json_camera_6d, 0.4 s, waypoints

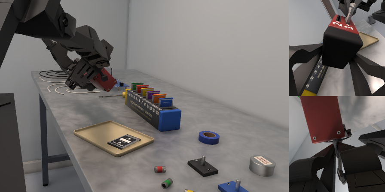R -178 -88 868, -30 11 95, -57 78 -27, 4. L -179 -64 963, 69 31 -65, -59 75 -28, 48. Camera 326, 6 -97 -25
{"right": {"position": [-0.178, -0.088, 0.868], "rotation": [0.763, 0.622, 0.175, -0.570, 0.775, -0.272], "gripper": 0.004}, "left": {"position": [-0.179, -0.064, 0.963], "rotation": [-0.405, -0.583, -0.705, -0.595, 0.753, -0.281], "gripper": 0.048}}

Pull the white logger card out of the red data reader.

{"right": {"position": [-0.193, -0.097, 0.862], "rotation": [0.697, 0.634, 0.333, -0.568, 0.773, -0.282], "gripper": 0.000}, "left": {"position": [-0.179, -0.063, 0.953], "rotation": [-0.439, -0.581, -0.686, -0.584, 0.764, -0.274], "gripper": 0.038}}
